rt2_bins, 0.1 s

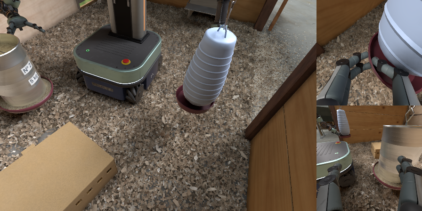R 245 -391 326, 41 89 -19, 91 -41 6, 126, tips 0 -75 146, 12 74 147, -12 74 147. L 177 576 248, 74 21 -64, 44 -87 22, 1, tips 0 14 143, 12 -9 147, -12 0 139. Camera 817 533 825, -62 -20 -76, -37 93 6

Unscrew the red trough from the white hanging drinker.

0 128 128 128 128 128 128 0 128 128 128 128 128 128 128 128 128 130 131 128 128 128 116 255 128 128 128 128 128 128 128 123 132
